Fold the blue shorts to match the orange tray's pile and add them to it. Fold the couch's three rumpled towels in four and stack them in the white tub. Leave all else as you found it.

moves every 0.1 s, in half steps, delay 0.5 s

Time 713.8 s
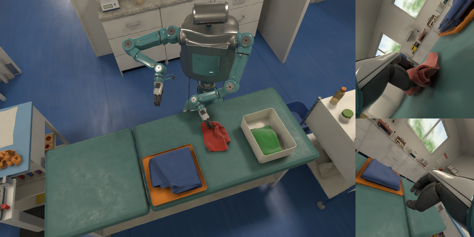C557 R451823493492592462480461410026t515527624i521567626m504568625e404778581 L536880477542578454477558578006t501463622i521446625m503436628e575822519

L501504498495504507500t509506500i499491500m500496498
L501504498493504506500t506503500i499495500m500498499
L501504498494504504500t503508499i500493500m500491499
L503502497496506505500t501505499i500499500m500495500
L503502497496506505500t500510499i501495500m500492501
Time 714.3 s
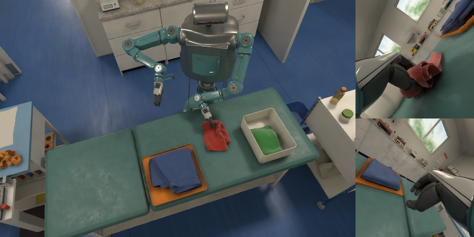C557 R451823493492592462480461410026t515527624i521567626m504568625e404778581 L540880478537577448479561576018t513470625i521438625m504436626e581823518

L503502497494504504500t499507499i500497500m500497501e513508505
L501500498494504504500t497505500i500493500m500494501
L501498498496504505500t496501501i500496500m500497500e517508507
L502496496496506505500t497502501i500494500m500494500
L503496499496506505500i500497500m500497500e517506507
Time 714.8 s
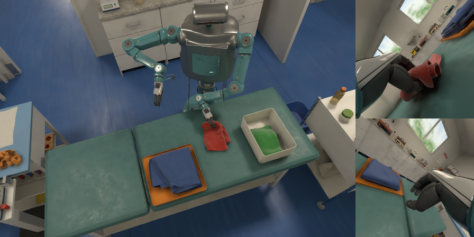C557 R451823493492592462480461410026t515527624i521567626m504568625e404778581 L540880477530577443479563575034t519478624i521430625m504429624e583823518

L503494497493506506500t500504500i500495500m500495500
L503496497494504504500t500503500e517508507
L503498499494504504500i500497500
L501498498496504505500
L501496498497504503500e511502505
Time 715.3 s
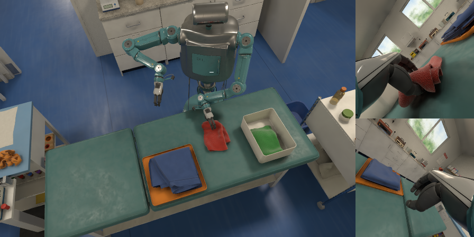C557 R451823493492592462480461410026t515527624i521567626m504568625e404778581 L540880476525575439480565573047t516485624i521423625m504423625e586825519

hold
hold
hold
hold
L498500506496500498500t500502500i500498500m500497500
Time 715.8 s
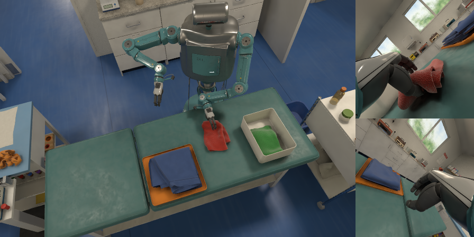C557 R451823493492592462480461410026t515527624i521567626m504568625e404778581 L540879476519573435480568570055t515489624i521418625m504418625e590827521

L497498512492500499500e494510515
L497496512t500506500i500494500m500494500e498514516
L499496508496498498500t500502500i500498500m500498500e501510513
L500496506t500506500i500494500m500494500e499508513
L497496507498500499500t500502500i500498500m500498500e501508513
L497496507t500506500i500494500m500494500e502508512
